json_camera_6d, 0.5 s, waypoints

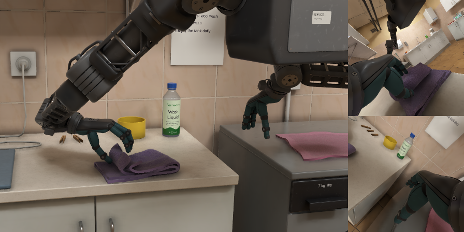R 249 42 1491, -4 97 23, -44 -22 87, 95, tips 15 -8 124, 21 102 125, 4 102 125, -12 103 121. L -159 106 1387, 54 83 13, -83 51 20, 51, tips 15 -15 124, 21 -80 125, 4 -83 124, -12 -76 122. Base. Camera 463, 3 -97 -22
{"right": {"position": [0.249, 0.042, 1.491], "rotation": [-0.899, 0.070, -0.431, -0.436, -0.225, 0.872], "gripper": 0.095, "thumb": [0.015, -0.008, 0.124], "index": [0.021, 0.102, 0.125], "middle": [0.004, 0.102, 0.125], "ring": [-0.012, 0.103, 0.121]}, "left": {"position": [-0.159, 0.106, 1.387], "rotation": [-0.101, 0.216, -0.971, -0.834, 0.514, 0.201], "gripper": 0.051, "thumb": [0.015, -0.015, 0.124], "index": [0.021, -0.080, 0.125], "middle": [0.004, -0.083, 0.124], "ring": [-0.012, -0.076, 0.122]}, "base": [0.000, 0.000, 0.000]}

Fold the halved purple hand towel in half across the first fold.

{"right": {"position": [0.249, 0.042, 1.491], "rotation": [-0.899, 0.069, -0.432, -0.436, -0.225, 0.872], "gripper": 0.096, "thumb": [0.015, -0.008, 0.124], "index": [0.021, 0.102, 0.125], "middle": [0.004, 0.102, 0.125], "ring": [-0.012, 0.102, 0.122]}, "left": {"position": [-0.189, 0.104, 1.359], "rotation": [0.008, 0.216, -0.976, -0.936, 0.345, 0.069], "gripper": 0.046, "thumb": [0.015, -0.016, 0.124], "index": [0.021, -0.078, 0.125], "middle": [0.004, -0.077, 0.125], "ring": [-0.012, -0.077, 0.121]}, "base": [0.000, 0.000, 0.000]}
